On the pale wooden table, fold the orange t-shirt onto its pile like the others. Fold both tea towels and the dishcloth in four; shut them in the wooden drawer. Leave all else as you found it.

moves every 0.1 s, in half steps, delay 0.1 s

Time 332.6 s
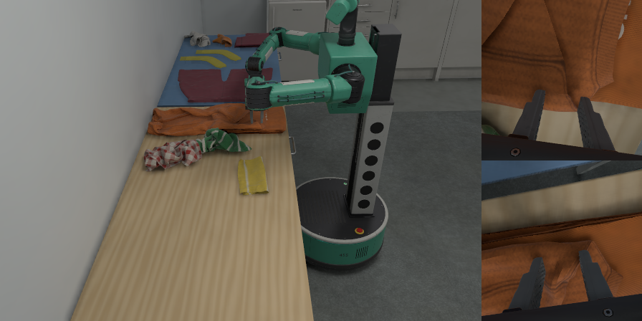C535 R512762774500600500600500498039e550700859 L512762717500600500600500497038e512682628

hold
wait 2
L500498498
L501498496
hold
hold
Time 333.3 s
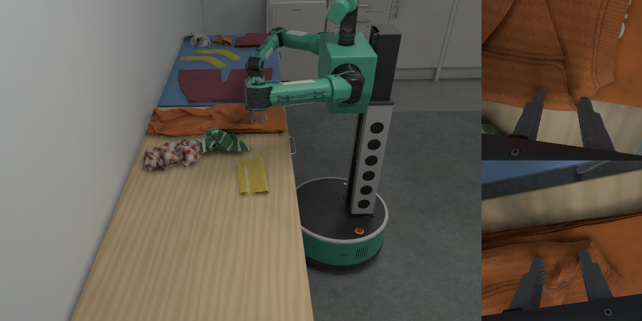C535 R512762774500600500600500498039e550700859 L512762717500600500600500497038e512682627

hold
R503516492 L501518504
R506532487 L501534506
R506526489 L501528504
R503508494502500500497 L500508502502500500500
L502498500
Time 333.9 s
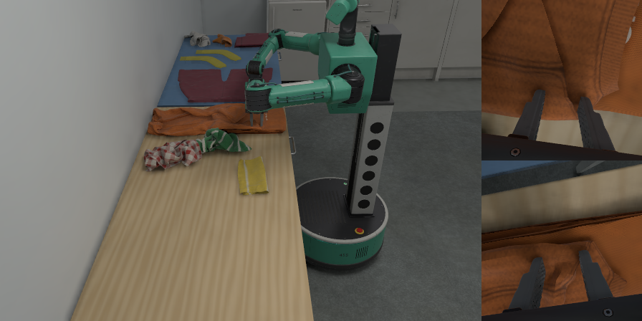C535 R513767773500600500600500498039e549702858 L512767718500600500600500497038e512685629

hold
hold
hold
R502504498 L502504498
R502514498 L502516498
R502522498500500500503 L502522498
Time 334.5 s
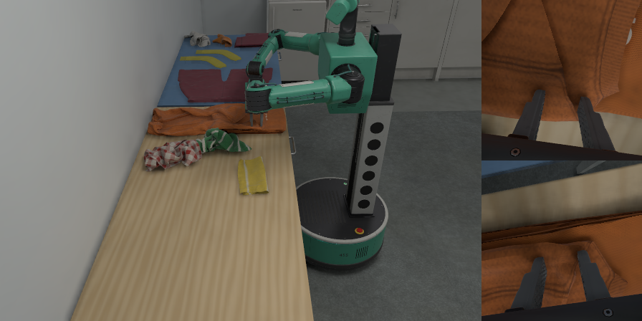C535 R513768773500600501600500497036e549702857 L512768718500600500600500497038e512685629

R500520498 L502522498
L500514498
R502500500500500500497 L500504498
L502500498
R502502500
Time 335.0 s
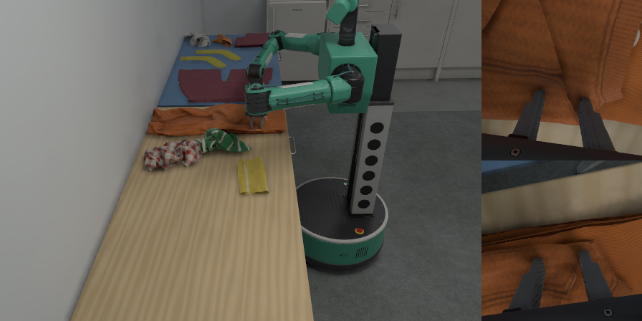C535 R513771773500600500600500498036e549704857 L512771718500600501600500497038e512688629

hold
L500502498
hold
R502500498500500500503
hold
R502502500500500498497
